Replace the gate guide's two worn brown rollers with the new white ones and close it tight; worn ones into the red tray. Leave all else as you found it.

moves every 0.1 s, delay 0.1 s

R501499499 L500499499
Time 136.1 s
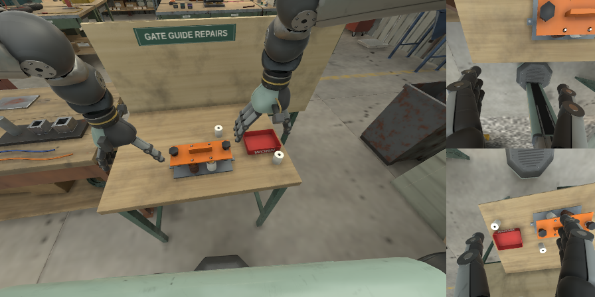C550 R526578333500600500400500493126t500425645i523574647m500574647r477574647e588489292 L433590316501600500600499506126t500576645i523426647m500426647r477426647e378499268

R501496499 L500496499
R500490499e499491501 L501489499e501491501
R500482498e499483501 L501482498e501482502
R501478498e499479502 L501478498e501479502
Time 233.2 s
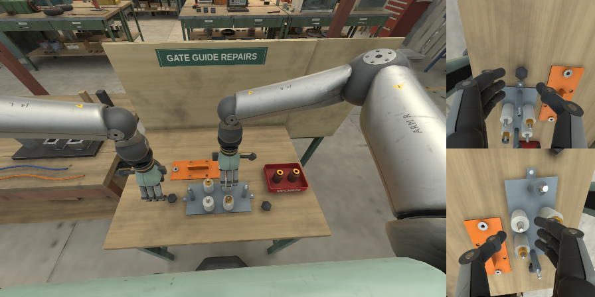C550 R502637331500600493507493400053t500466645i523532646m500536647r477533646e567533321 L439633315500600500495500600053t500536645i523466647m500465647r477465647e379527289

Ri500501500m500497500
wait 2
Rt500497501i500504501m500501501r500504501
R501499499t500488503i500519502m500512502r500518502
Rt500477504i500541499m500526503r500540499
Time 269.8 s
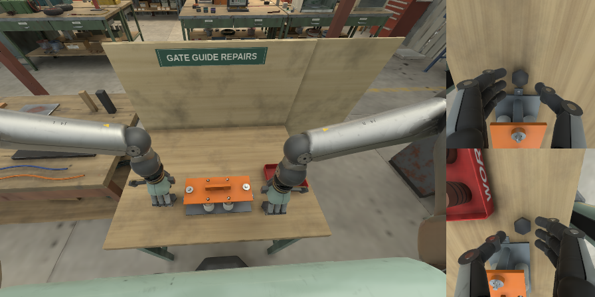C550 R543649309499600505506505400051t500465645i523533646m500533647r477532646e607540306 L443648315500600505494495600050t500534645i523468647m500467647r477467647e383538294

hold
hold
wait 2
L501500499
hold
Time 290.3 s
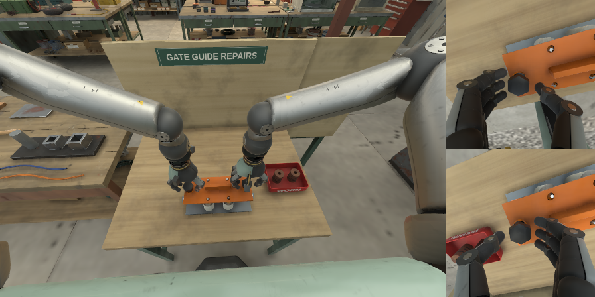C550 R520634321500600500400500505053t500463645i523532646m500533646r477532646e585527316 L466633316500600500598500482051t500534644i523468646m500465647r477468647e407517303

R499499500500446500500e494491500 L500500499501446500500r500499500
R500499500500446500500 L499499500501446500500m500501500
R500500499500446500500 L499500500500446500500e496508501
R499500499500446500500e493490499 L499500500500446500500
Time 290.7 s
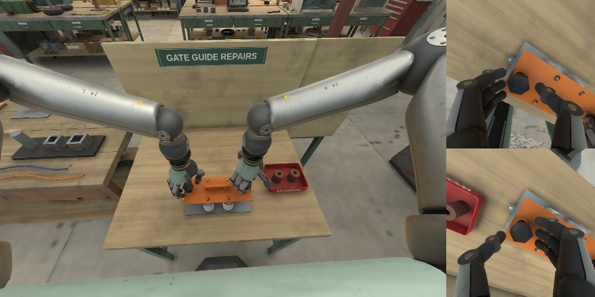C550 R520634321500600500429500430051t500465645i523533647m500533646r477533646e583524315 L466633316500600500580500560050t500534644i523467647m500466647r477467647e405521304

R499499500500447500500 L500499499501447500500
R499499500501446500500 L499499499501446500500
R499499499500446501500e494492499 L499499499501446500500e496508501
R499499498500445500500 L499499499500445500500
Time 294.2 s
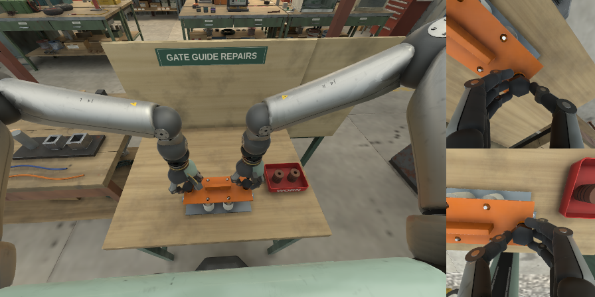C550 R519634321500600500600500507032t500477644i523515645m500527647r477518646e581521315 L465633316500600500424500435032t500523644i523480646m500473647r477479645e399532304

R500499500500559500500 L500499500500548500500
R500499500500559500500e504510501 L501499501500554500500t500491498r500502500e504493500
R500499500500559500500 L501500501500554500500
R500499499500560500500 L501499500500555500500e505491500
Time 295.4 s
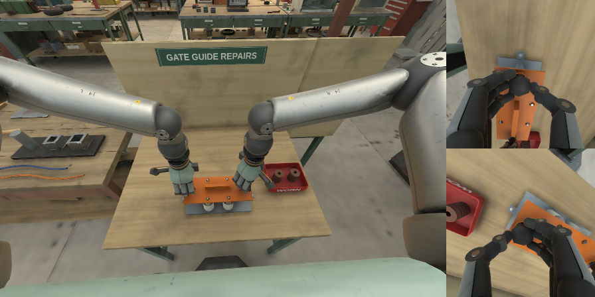C550 R521634321500600500415500447032t500477644i523514645m500527647r477517645e587533316 L465633317500600500501500600031t500523645i523483645m500474647r477483645e404522304

R498499500501560500500 L503499498500556499500t500490497i500502500m500512498r500502500
R498499501501560500500e500504501 L503500497500556500500e509491501
R498499501500560500500e498498501 L503499497499555501500
R499499501500560500500t500510497m500490497r500500501e496494500 L502500497499555500500
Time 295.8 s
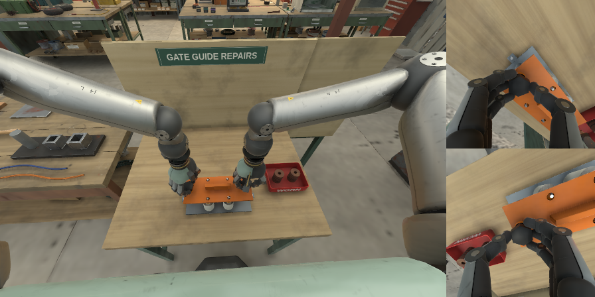C550 R521634320500600500406500533032t500476644i523514645m500526647r477516645e587533316 L466633317500600501574500567031t500523645i523484645m500473647r477484645e407518304

R499499501501555500500 L501500496499554500500m500514496r500502499
R499499501501542500500 L501499496500555500500e500501501
R500499501500528500500 L500500497500556500500
R500499501500514500500 L500500497499555500500
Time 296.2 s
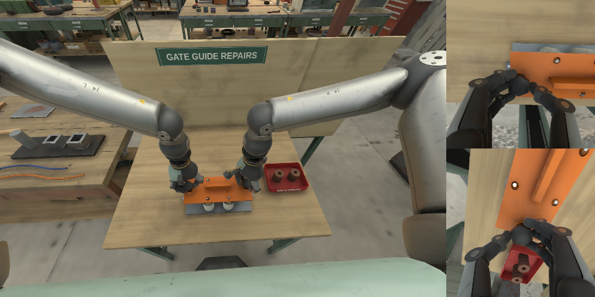C550 R520634320500600500457500590032t500476644i523514645m500526647r477516646e587533316 L466633317500600500600500490031t500522645i523485645m500473648r477484645e409515303

L500499497499555500500e499502500
L499500497499555500500
L499500498500551500500
L499499498500539500500
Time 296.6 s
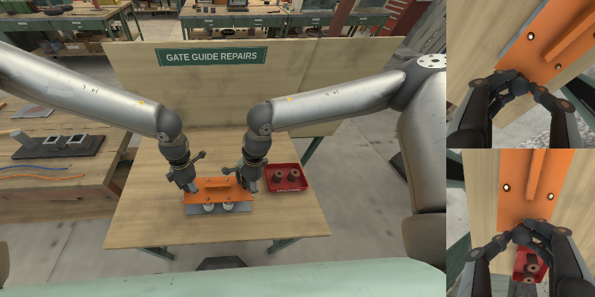C550 R520634320500600500469500595032t500476644i523514645m500526647r477516646e587534316 L466633316500600500559500419031t500522645i523485645m500473647r477484645e408515303

L499499499500527500500
L500499499500513500500
L500499499500504500500
hold
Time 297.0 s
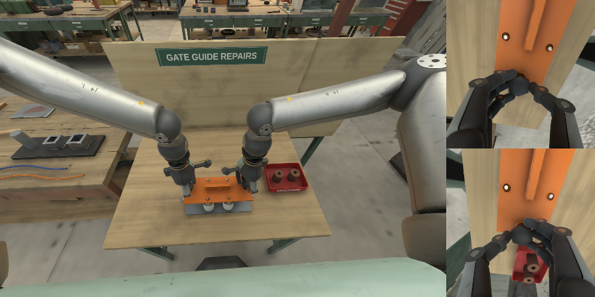C550 R520634320500600500469500595032t500476644i523514645m500526647r477516646e587534316 L465633316500600500520500402031t500522645i523485645m500473647r477484645e409513303

hold
R500499499500500500500
Lr500501500
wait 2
R500499501501499500500t500509498m500491498r500499499 L500499500500499500500t500492498m500512497
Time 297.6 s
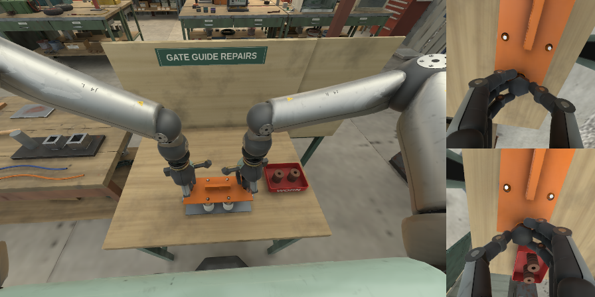C550 R520634320500600499469500595032t500476644i523514645m500526647r477516646e587534316 L465633316500600500520500402031t500522645i523485645m500473647r477484645e409513303

R501499502501498500500t500504499m500496499 L500499500500498500500t500497499m500505499r500501500
R501499501500497500500t500500499m500501500r500501500 L500499499500498500500t500500499m500499500r500499500
R501499501500497500500t500500499i500501500 L500500499500497500500t500501500i500499500
R501499501500493500500t500499500i500502500m500501500r500502501 L500500499500493500500i500498500m500499500r500499500
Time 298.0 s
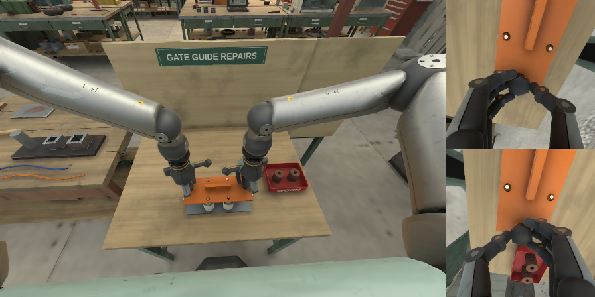C550 R520634320500600500466500594034t500475645i523514645m500527647r477516645e587534316 L466633316500600500523500403034t500524645i523485645m500472648r477484645e409513303

R501499500501485500500m500501500r500502500 L500499499500486500500t500501500m500499500r500498500
R501499500501469500500t500499500i500503500m500503500r500503500 L501499499500469500500t500502500i500497500m500498500r500497500
R501500500500454500500t500495500i500508501m500506500r500508501e496493500 L501500500501453500500t500506499i500492500m500494499r500492500
R500500500500447500500t500490500i500515501m500509500r500514501 L501500500501447500500t500511500i500486501m500491499r500488501
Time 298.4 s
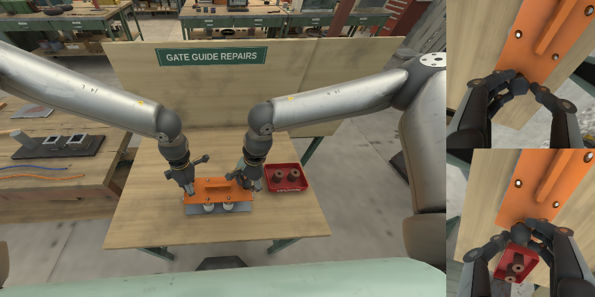C550 R520634321500600500436500577039t500472645i523517645m500529647r477519646e587533316 L466633316500600500554500416038t500526645i523482645m500470648r477481645e408515303

R500499500501445500500t500489500i500514501m500507500 L500500499500446500500t500512500i500487501m500491499r500488501
R500499499500446500500t500493500m500503500r500508500e495492500 L500499500500446500500t500506501i500491501m500496500e496508501
R500499499500447500500t500499500m500499500 L500499500501446500500t500502500m500501500
R500499500501445500500t500502500i500503500r500502500 L500499500501445500500m500504500r500498500
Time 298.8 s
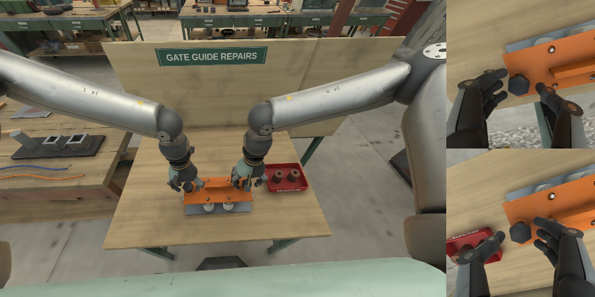C550 R521634321500600500400500495055t500463645i523531646m500535647r477532647e585528316 L466633316500600500600500493056t500536645i523468647m500462647r477468646e405520304

R500499500501446500500m500498500e495492500 L500500499500446500500t500499500m500504500e496509501
R500500500500446500500 L500499500500446500500i500499500m500504500r500499500
R499499500500446500500e493492500 L500499500501446500500
R499499499500446500500 L499500499501446500500
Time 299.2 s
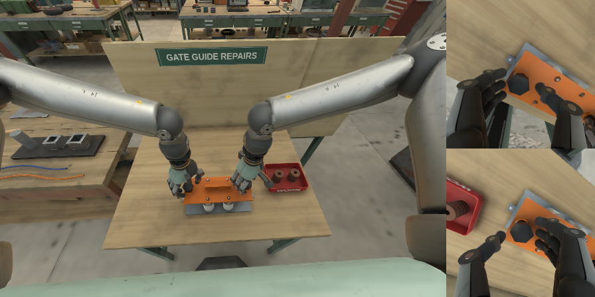C550 R520634322500600500428500431051t500465645i523533646m500534647r477533647e584526315 L466633317500600500580500560051t500535645i523468647m500466647r477468646e404523304

R498499499500445500500e493490500 L499500499501445500500
R499500499501445500500 L499499499501446500500
R499499499501446500500 L499499499500446500500e497507500
R500499499500447500500 L499500498500446500500
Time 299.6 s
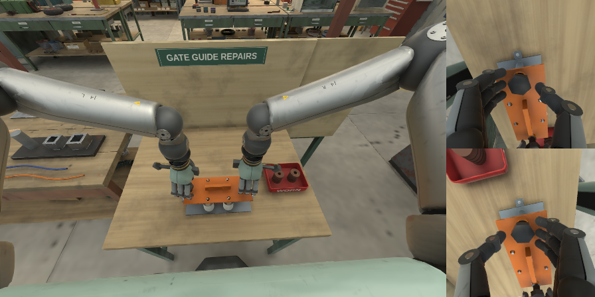C550 R520634322500600500503500400051t500465645i523533646m500534647r477533647e581522315 L465633317500600500510500600050t500535645i523467647m500467647r477467646e402527304

R499499498500446500500e492490499 L500499499501446500500
R499500498500446500500 L500499499501446500500
R499499498500447500500 L499500498500447500500
R500499498500445500500 L499500498500446500500e497507500
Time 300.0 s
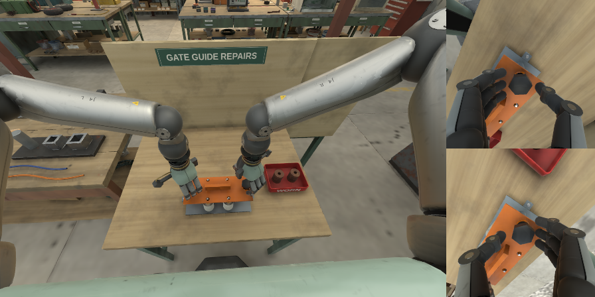C550 R520634321500600500575500434051t500465645i523533646m500534647r477533647e578517315 L465633317500600500433500575050t500535645i523467647m500467647r477467646e400531304

R500499498501446501500e500500500 L500499498501446500500e500497500
R500500498500446501500 L500499498501446500500e502494500
R501500498500445500500 L501499498501446500500
R501499498501445500500e501503501 L500499498501445500500e498506499
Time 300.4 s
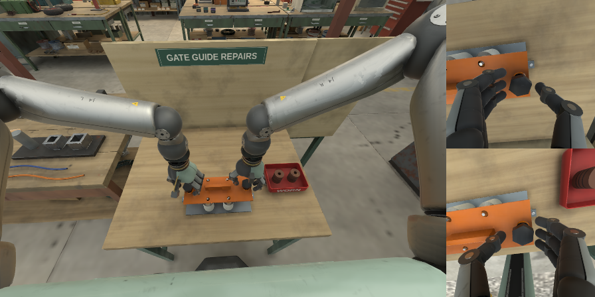C550 R519634321500600500599500510051t500465645i523533646m500534647r477533647e577516314 L465634316500600500400500502050t500535645i523467647m500467647r477467646e399531304

R500499498500449500500 L499499498500448499500e498503499
R500499498500461500500 L500500498500461500500e501494500
R500499498500474500500 L501499498500474500500
R501499498500487500500 L501499498500487500500e501496500
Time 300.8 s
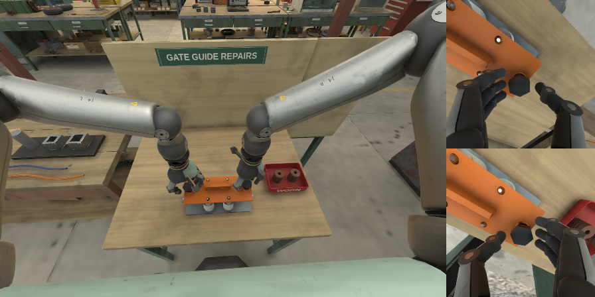C550 R520634321500600500572500570051t500465645i523533646m500534647r477533647e577515314 L465633316500600500420500439050t500535645i523467647m500467647r477467646e399531304

L500499499500496500500
hold
R500499500500500500500
hold
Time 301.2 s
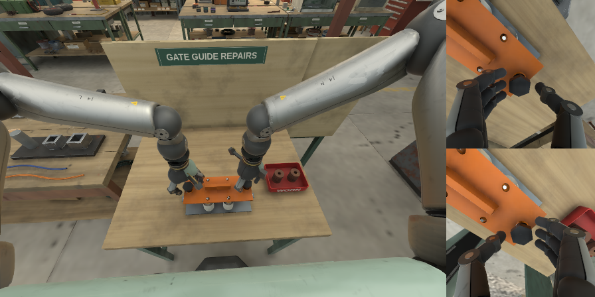C550 R520634321500600500567500575051t500465645i523533646m500534647r477533647e576514314 L465633316500600500425500433050t500535645i523467647m500467647r477467646e400530304

hold
hold
R500499499501495500500t500504500i500497500m500496500r500496500 Lt500496500i500504500m500504500r500503500
R500499499501490500500t500507500i500493500m500492500r500493500 Lt500493500i500507500m500507500r500507500
R500499499500492500500t500510500i500490501m500490500r500490500 L500500499501501500500t500490500i500510500m500510500r500510500
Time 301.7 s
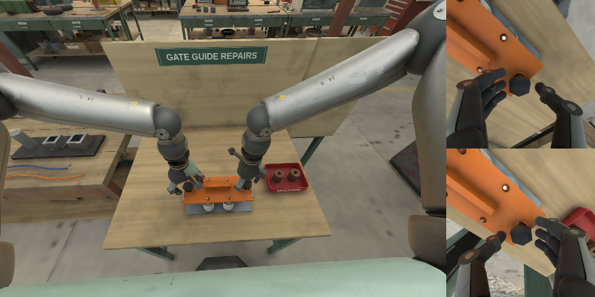C550 R520634321500600500564500577050t500465645i523533646m500533647r477532647e576514314 L465633316500600500425500434049t500534645i523468647m500468647r477468646e400530304

R500500499t500511500i500489501m500489500r500489500 L500500499501502500500t500488500i500511500m500511500r500511500
Rt500507500i500495500m500494500r500495500 L500499499500502500500t500498500i500501500m500501500r500500499
Rt500502500i500495499m500500499r500495500 L500499498500503500500t500498499i500499500m500502499r500499500
Rt500503499i500498499m500496499r500499500 L500499499500509500500t500495497i500500499m500504498r500499499
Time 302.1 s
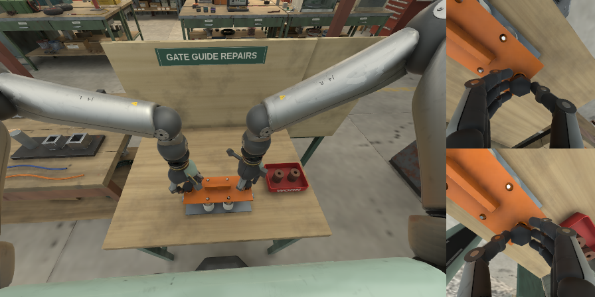C550 R520634321500600500559500581033t500474645i523522647m500525648r477521647e576514314 L465633316500600500424500435033t500525645i523478647m500474648r477478646e400530304

Rt500507498i500497499m500493498r500497499 L500499499500518500500t500492497i500502499m500506498r500502500
R500500499500502500500t500511497i500495499m500491498r500496499 L500499500500535500500t500490497i500505499m500509498r500505499
R500500499500505500500t500511497m500491498 L500499500499551500500e504492500
R500500499500511500500i500496499m500489498r500497499 L501499500499557501500i500504499
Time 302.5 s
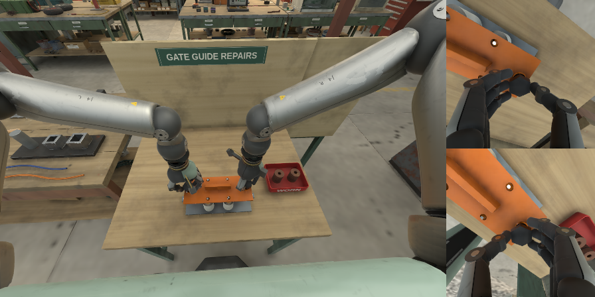C550 R520634321500600500560500580032t500476645i523519646m500526647r477518646e576514314 L465633316500600500408501462032t500524644i523478646m500474647r477478646e400529304

R500500499500518501500t500511496i500497499m500488497r500497498 L502499501500559501500m500510498r500502500
R500500500500533501500r500497499 L502499501500560500500r500502500e505490500
R500500500500547500500t500510497m500487497 L503499500500559500500
R500500500500554500500 L503499500500560500500
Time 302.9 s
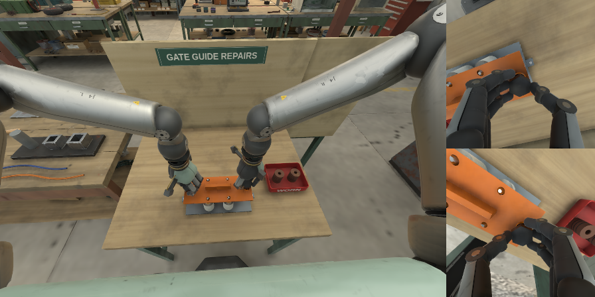C550 R520634321500600500581500559031t500477645i523515645m500526647r477517645e578516314 L465633317500600500411500546032t500524644i523482645m500474647r477481645e402525304

R500499500500555500500 L503499500499558500500m500509498e509491501
R499500500500555500500 L504499500499558500500
R499500500500555501500 L504499499500559500500e509489500
R499499500500555501500 L504499498500560500500e509489500
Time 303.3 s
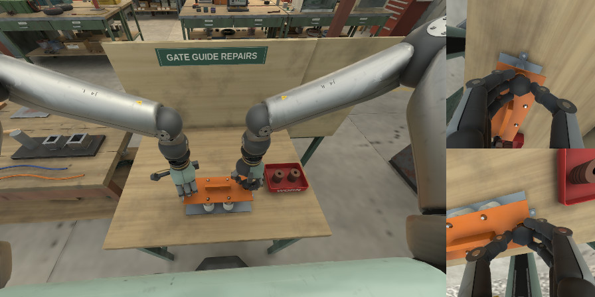C550 R520634321501600500598499481031t500478645i523514645m500527648r477518646e580521315 L465634317500600500480500598032t500524644i523482645m500474647r477482645e405521304

R499499499500555501500m500487497r500496499 L504499498500560500500e509490500
R499500499500554501500m500486497 L504499498500558500500e508491500
R499499499500556501500 L503499497499560500500t500491498i500501500m500511497e508491500
R498499499500556500500 L503499496499560500500e502500501
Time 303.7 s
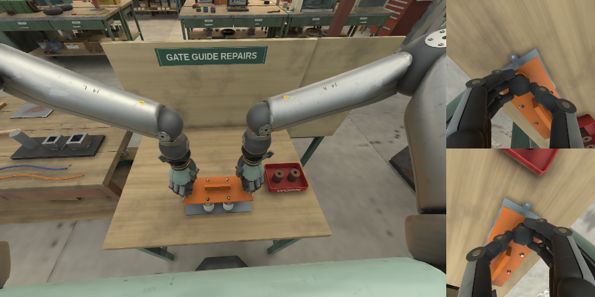C550 R520634322500600500552500415032t500478645i523514645m500527648r477517646e583525315 L465634317499600501564500577032t500523644i523482645m500473647r477482645e408516303

R498500499500555500500m500484496r500497499 L502499496499559500500e498503501
R498499500500555500500 L501499496499560499500t500493498i500501500m500514497r500501500e501497499
R498499500501555501500 L500499496499559500500e498501500
R497499500501555501500 L500499496500558500500e497503500
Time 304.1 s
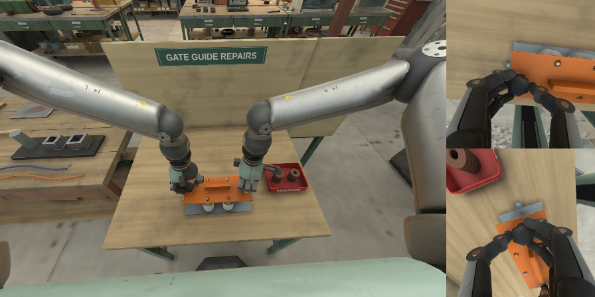C550 R521634321501600499461500408031t500478645i523514645m500527647r477517646e586530316 L466634316500600500599500486032t500521644i523483645m500472647r477482645e409515303

R497499500501555500500 L499499497499558500500
R497499501500555500500e501506501 L498499498499559500500m500515496
R497499501500554500500 L499499498499556500500
R497499501501555500500e499500501 L499499499500543500500t500493498i500501500m500516496r500501500
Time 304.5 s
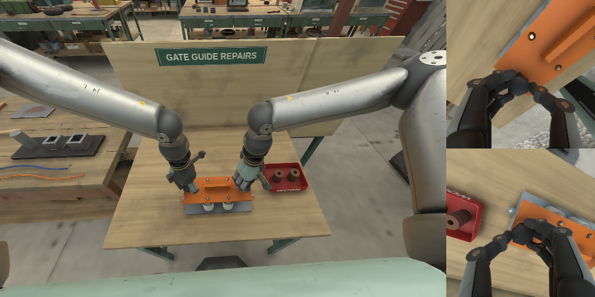C550 R521634321500600499410500457031t500478645i523514645m500527647r477516646e586532316 L466634316500600500561500421031t500521644i523484645m500472648r477483645e409514303

R498499502501556500500e497494500 L499499499500528500500t500492498r500502500
R498499502501555500500m500487497r500499500 L499499499500513500500
R498499502501556500500
R499500502500556500500e502507501
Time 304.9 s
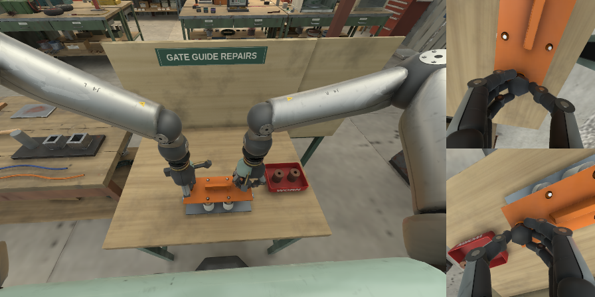C550 R521634321500600500407500537031t500476645i523514645m500525647r477515645e586532317 L465634316500600501520501402031t500522645i523484645m500472648r477483645e411512303

R499500502500552500500m500488497r500501500
R499499501501541500500
R500499501501527500500
R500500501500513500500
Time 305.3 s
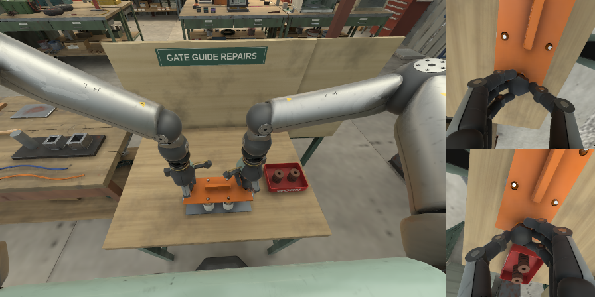C550 R520635320500600500457500590031t500476645i523514645m500525647r477516645e587536317 L465634316500600500520500402031t500522645i523484645m500473648r477484645e411512303

R500500501500504500500
Rm500489497r500498499
R500499501501500500500
hold
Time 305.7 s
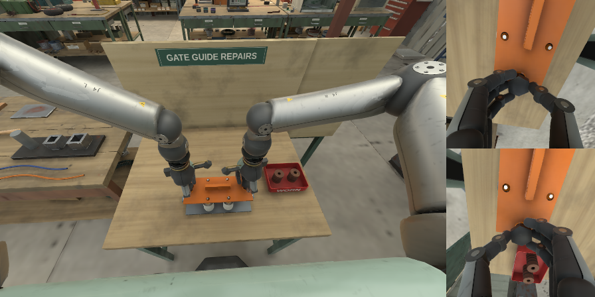C550 R520635321500600500468500595031t500476645i523514645m500525647r477516645e587537317 L465634316500600500520500402031t500522645i523484645m500473648r477484645e411512303

hold
R500499499500500500500
hold
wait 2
R500499500500499500500t500510497m500490498r500499500 L501499500500499500500t500493498m500513497
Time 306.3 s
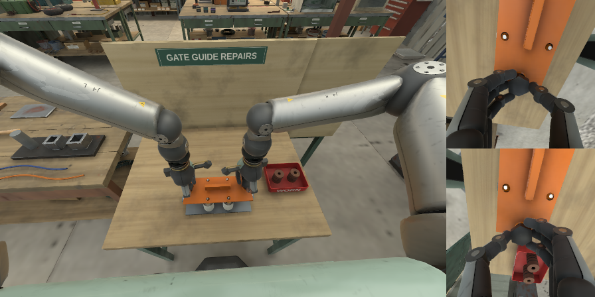C550 R520635320500600500469500595032t500476645i523514645m500525647r477515645e587537316 L465634316500600500520500402031t500522645i523484645m500473648r477484645e411512303

R500500501500497500500t500504499m500496499r500499500e497493500 Lt500497499m500505499
R501500501501497500500t500499500m500501500r500501500e495490500 L501499500500498500500t500501500m500499500r500499500
R501499501501497500500i500501500e495492500 L501499499500497500500i500499500
R501500501500493500500i500502500m500501500r500502500e497495500 L501500499500493500500i500498500m500499500r500499500
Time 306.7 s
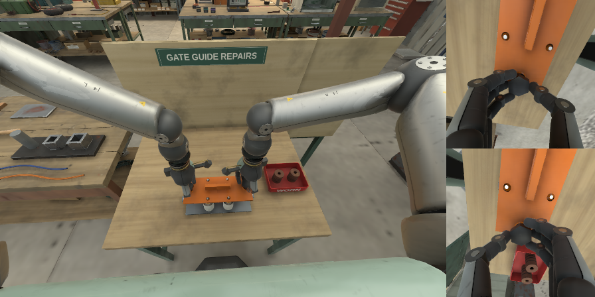C550 R520635321500600500466500594033t500475645i523514645m500525647r477515645e587534317 L466634316500600500522500402033t500523645i523484645m500472648r477484645e411512303

R501500500500485500500t500500499m500501500r500502500 L501500499500486500500t500501500m500499500r500498500
R500499500501469500500t500499500i500503500m500503500r500503500 L501499499500469500500t500502500i500497500m500498500r500497500
R500499500501453500500t500495500i500508501m500506500r500508501 L500499499501453500500t500507500i500492501m500495500r500491501
R501499500500447500500t500491499i500514501m500508499r500513501e497491499 L500500500501447500500t500511499i500488501m500493499r500487500
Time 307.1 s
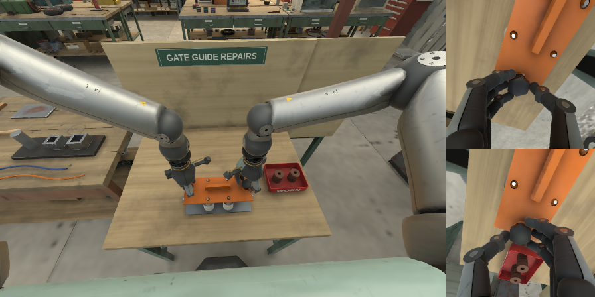C550 R520635321500600500443500582037t500472645i523516645m500527648r477518645e586532316 L466634316500600500546500411036t500524645i523482645m500470648r477481646e410513303

R501499500500446500500t500490499i500514501r500513501 L500500500501446500500t500512499i500487501m500493498r500488500e495509502
R500499500500445500500t500494500i500510501m500502500 L501500499500445499500t500506500i500491501m500496499r500493500
R500500500501445500500t500499500e498498500 L501499499500446499500m500499500
R500500500501446500500t500502500m500499500 L500499500501446500500m500502500
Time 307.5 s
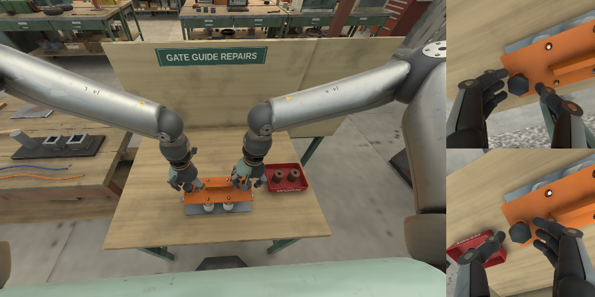C550 R520635321500600500400500505053t500463645i523531646m500534647r477531646e585528316 L466634316501600500598499482054t500535645i523469646m500463646r477468646e406519304

R500499499500445500500 L500499500501445500500t500499500i500499500m500503500r500499501e498509502
R500499499500445500500i500501500 L499500500500445500500i500499500m500503500
R499499500501446500500 L499500499500446500500
R499500500501445500500r500501500 L499500499501446500500m500502500e497509501
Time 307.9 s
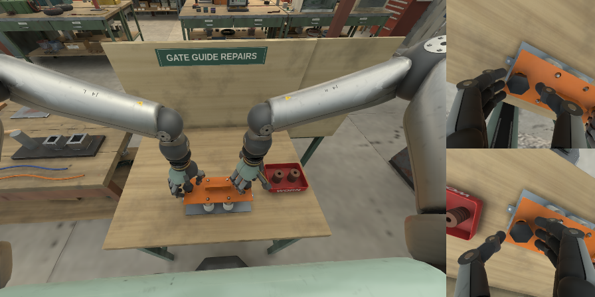C550 R520635322500600500421500438051t500465645i523532647m500533647r477532646e584526316 L466634317501600500586500551052t500535645i523468647m500465647r477467647e404522304

R499499499500446500500 L499499500501447500500
R499499499500446500500e492489499 L499499499500446500500
R499499499501445500500 L500499499500445500500
R499499499501446500500 L499500499501445500500e497508501
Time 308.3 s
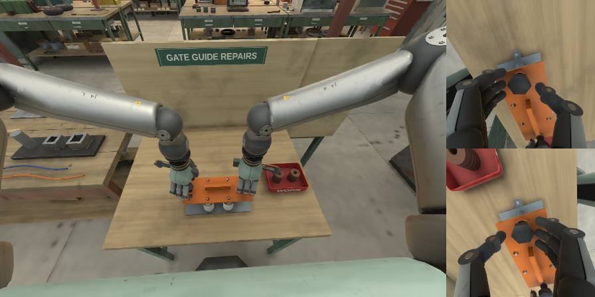C550 R520635322500600500492500400051t500465645i523533647m500533647r477533646e582522315 L466634317500600500521500598050t500535645i523467647m500467647r477467647e402526304

R499499499500445500500 L499499499501445500500
R499500498500446500500 L499499498500446500500
R499500498500446500500e492491499 L499500498500446500500e497508500
R500499498501445500500 L500500498500445500500
